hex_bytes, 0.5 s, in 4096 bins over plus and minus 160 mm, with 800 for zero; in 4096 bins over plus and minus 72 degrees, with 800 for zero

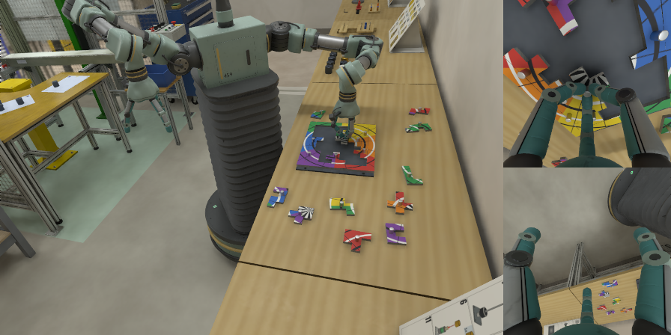R -376 497 961, 0 100 0, 94 0 35, 142, tips 0 -82 147, 71 41 147, -71 41 147. L 283 715 1122, 0 100 0, -96 0 28, 7, tips 0 11 146, 10 -5 146, -10 -6 146. Base. Camera 1578, -7 60 80, 99 11 0

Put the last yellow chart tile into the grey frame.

8008008008008008000008008008008008008008008008007F87F0881800800800FFF800800800800800800800800800800800800
